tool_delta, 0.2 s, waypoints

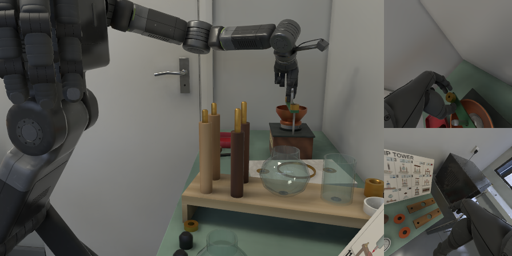R -110 29 278, 0 100 0, 36 0 -93, 96, tips 15 -12 123, 21 106 124, 4 106 125, -13 107 122, -28 104 102. L 315 190 1063, 0 100 5, -37 5 -93, 31, tips 15 -24 125, 24 -69 126, 6 -69 125, -10 -40 66, -21 -39 60. Base. Camera 377, -1 26 96, 100 3 0

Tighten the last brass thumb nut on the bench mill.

R500500500 L499500501499497450500t500500500i500500500m500500500r500500500l500500500 B500500500
